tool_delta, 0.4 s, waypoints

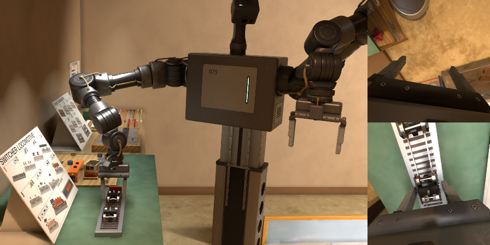R -236 565 1315, 1 100 -8, -99 0 -11, 63. L 361 256 980, 0 100 0, 89 0 -45, 110. Base. Camera 605, 1 21 98, 100 -4 0

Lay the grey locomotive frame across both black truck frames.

R500500492500500500500 L501500500 B500500500
